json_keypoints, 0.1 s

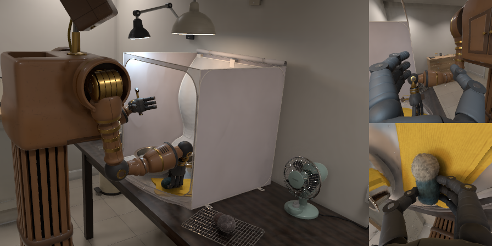R 475 -107 52, 2 44 -90, -21 -88 -43, 38, tips 0 -31 145, 23 21 146, 0 25 147, -23 24 147. L 406 71 417, -25 -93 26, -96 21 -16, 86, tips 0 52 145, 23 -51 147, 0 -51 147, -23 -51 147. Camera -420 -1407 816, 57 77 -28, 81 -58 6
{"right": {"points": [472.7, -159.4, 159.8, 481.4, -81.3, 64.7, 469.1, -131.9, 39.5], "thumb": [0.0, -31.0, 145.0], "index": [23.0, 21.1, 146.2], "middle": [0.0, 24.5, 146.9], "ring": [-23.0, 23.8, 146.9]}, "left": {"points": [435.8, 182.9, 385.7, 354.7, 82.4, 408.3, 456.4, 59.7, 425.5], "thumb": [0.0, 52.2, 145.0], "index": [23.0, -51.0, 146.6], "middle": [0.0, -51.1, 146.9], "ring": [-23.0, -50.8, 146.8]}}

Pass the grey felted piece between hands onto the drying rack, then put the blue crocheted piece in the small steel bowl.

{"right": {"points": [475.0, -158.1, 159.6, 482.1, -86.1, 61.4, 472.9, -124.4, 42.4], "thumb": [0.0, -28.6, 144.3], "index": [23.0, 19.6, 145.8], "middle": [0.0, 20.8, 146.3], "ring": [-23.0, 21.1, 146.1]}, "left": {"points": [436.4, 183.8, 385.4, 355.0, 83.3, 407.9, 457.5, 60.6, 425.2], "thumb": [0.0, 53.0, 145.2], "index": [23.0, -51.9, 146.3], "middle": [0.0, -51.8, 146.7], "ring": [-23.0, -50.9, 146.7]}}
